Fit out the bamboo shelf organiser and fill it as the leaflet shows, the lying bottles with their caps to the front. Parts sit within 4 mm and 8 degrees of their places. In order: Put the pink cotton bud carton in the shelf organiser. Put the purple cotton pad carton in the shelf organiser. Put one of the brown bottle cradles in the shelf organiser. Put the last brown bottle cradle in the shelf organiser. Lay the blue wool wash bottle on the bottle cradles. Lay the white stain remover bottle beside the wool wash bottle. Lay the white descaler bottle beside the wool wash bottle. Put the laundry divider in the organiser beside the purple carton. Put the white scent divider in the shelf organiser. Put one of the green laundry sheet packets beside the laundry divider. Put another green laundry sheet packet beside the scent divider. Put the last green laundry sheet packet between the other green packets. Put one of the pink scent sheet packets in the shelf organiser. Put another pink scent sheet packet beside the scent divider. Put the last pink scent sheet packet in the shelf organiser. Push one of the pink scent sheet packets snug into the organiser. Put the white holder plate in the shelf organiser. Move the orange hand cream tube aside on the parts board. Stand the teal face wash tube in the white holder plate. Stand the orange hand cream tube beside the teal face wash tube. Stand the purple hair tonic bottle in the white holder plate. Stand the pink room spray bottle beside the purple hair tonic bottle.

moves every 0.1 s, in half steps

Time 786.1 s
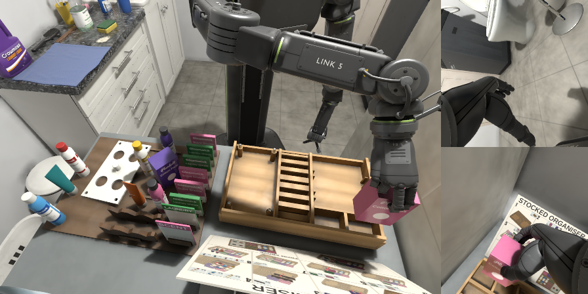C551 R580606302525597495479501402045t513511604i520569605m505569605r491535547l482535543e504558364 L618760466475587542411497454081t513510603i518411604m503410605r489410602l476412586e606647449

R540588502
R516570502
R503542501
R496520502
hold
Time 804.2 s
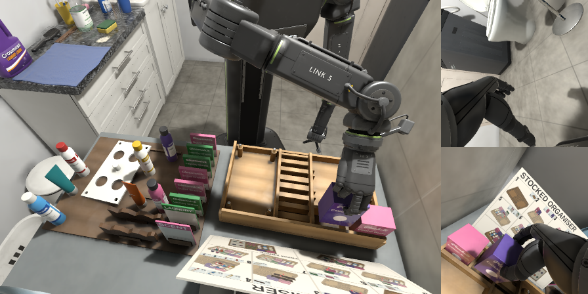C551 R564618306500600500480500402045t513510605i520567605m506568605r491536547l482535543e503555364 L618760465475587542411497454081t513510603i518411604m503410605r489410602l476412586e606647450

hold
hold
hold
hold
R499504503499502498500
R499510503497504499500
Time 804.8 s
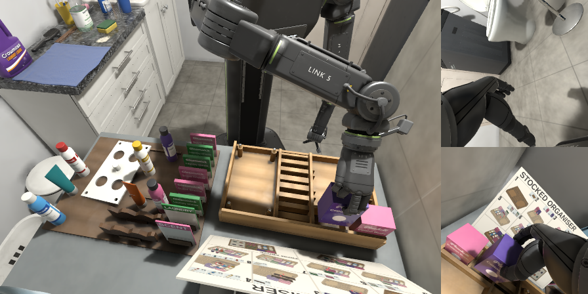C551 R564618306500600500480500402045t513510605i520567605m506568605r491536547l482535543e502555364 L618760465475587542411497454081t513510603i518411604m503410605r489410602l476412586e606647449

R498518501
R497522499
R497526499
R498528501
R498528501
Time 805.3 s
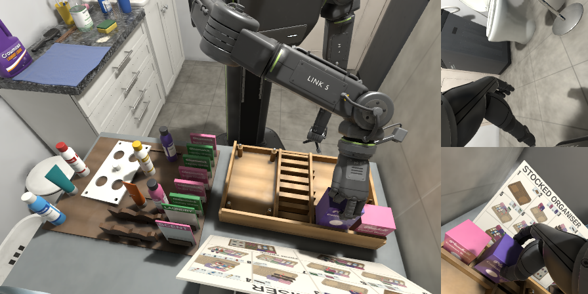C551 R563624306500600499478499402045t513510605i520567605m506568605r491536547l482535543e503558363 L618760465475587542411497454081t513510603i518411604m503410605r489410602l476412586e606647449

R498526501
R499520503
R499510503
hold
hold
hold
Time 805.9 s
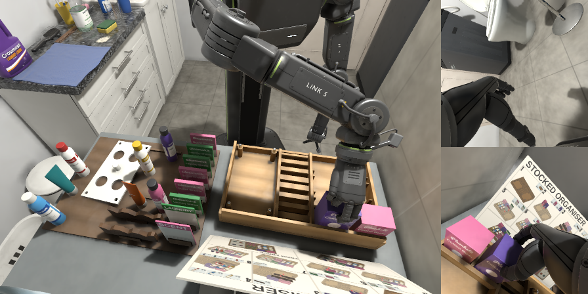C551 R563627306500600499478499402045t513510605i520567605m506568605r491536547l482535543e503560363 L618760465475587542411497454081t513510603i518411604m503410605r489410602l476412586e606647449

R498510501
R498524501
R498534501
R498536501
R499528503501502497500
